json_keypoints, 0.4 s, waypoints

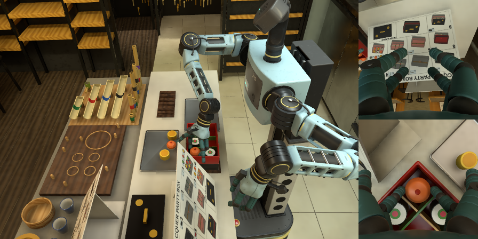R 383 99 918, 38 28 -88, 60 -80 0, 112, tips 18 -79 125, 19 80 124, -19 29 132, -19 -31 132. L 298 481 1120, 32 -12 -94, 35 94 0, 34, tips 19 25 131, 19 -25 131, -19 -25 131, -19 25 131. Base. Camera 490 948 1898, -5 -73 -68, -99 11 -5
{"right": {"points": [337.5, 65.4, 1024.0, 343.2, 151.7, 917.8, 422.3, 46.3, 918.2], "thumb": [18.3, -79.3, 124.6], "index": [18.6, 79.7, 124.3], "middle": [-18.6, 29.0, 131.7], "ring": [-18.6, -30.8, 132.1]}, "left": {"points": [259.5, 495.7, 1232.8, 307.4, 506.3, 1120.1, 288.9, 456.1, 1120.2], "thumb": [18.6, 24.7, 131.0], "index": [18.6, -25.0, 131.1], "middle": [-18.6, -25.0, 131.1], "ring": [-18.6, 25.0, 131.1]}, "base": [0.0, 0.0, 0.000]}

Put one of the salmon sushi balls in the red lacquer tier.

{"right": {"points": [337.6, 64.3, 1011.0, 343.4, 150.7, 904.9, 422.4, 45.3, 905.2], "thumb": [18.3, -78.8, 125.0], "index": [18.6, 79.1, 124.6], "middle": [-18.6, 26.3, 131.1], "ring": [-18.6, -28.1, 131.8]}, "left": {"points": [259.6, 495.6, 1232.7, 307.7, 506.5, 1120.0, 289.0, 455.9, 1120.1], "thumb": [18.6, 24.6, 130.8], "index": [18.6, -24.9, 131.2], "middle": [-18.6, -24.9, 131.2], "ring": [-18.6, 24.9, 131.2]}, "base": [-0.1, 0.0, 0.000]}
